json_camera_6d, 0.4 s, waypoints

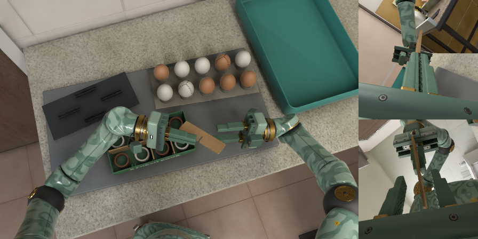R 111 39 894, -98 6 -17, -9 64 76, 38. L 34 54 872, 97 23 -7, -10 65 76, 2. Base. Camera 1044, 0 -33 -94
{"right": {"position": [0.111, 0.039, 0.894], "rotation": [-0.161, -0.763, 0.626, -0.092, 0.643, 0.760], "gripper": 0.038}, "left": {"position": [0.034, 0.054, 0.872], "rotation": [-0.214, 0.729, -0.650, -0.097, 0.646, 0.757], "gripper": 0.002}, "base": [0.000, 0.000, 0.000]}

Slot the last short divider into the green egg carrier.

{"right": {"position": [0.093, 0.049, 0.883], "rotation": [-0.160, -0.763, 0.626, -0.093, 0.643, 0.760], "gripper": 0.038}, "left": {"position": [0.034, 0.053, 0.872], "rotation": [-0.213, 0.728, -0.652, -0.098, 0.648, 0.755], "gripper": 0.000}, "base": [0.000, 0.000, 0.000]}
